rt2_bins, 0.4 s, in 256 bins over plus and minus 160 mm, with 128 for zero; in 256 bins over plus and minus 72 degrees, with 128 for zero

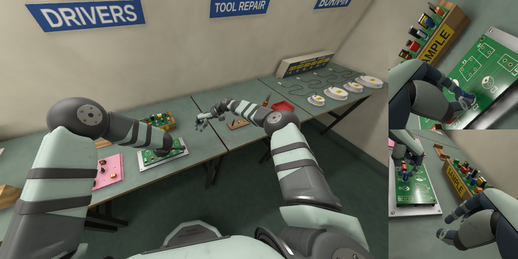R 599 -108 107, -32 30 -90, 48 87 12, 4, tips 13 27 104, 13 51 106, 6 37 62, -9 34 55. L 518 85 51, 0 0 -100, -96 -27 0, 5, tips 14 -26 104, 13 -50 105, 6 -37 53, -9 -36 47. Base. Camera 133 -12 651, 65 -9 -76, -14 -99 0

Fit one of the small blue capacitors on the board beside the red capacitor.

0 128 128 128 128 128 128 242 128 128 128 128 128 128 128 128 128 128 128 128 128 128 128 128 128 128 229 128 133 129 128 123 129 128 128 128 128 128 128 128 128 128
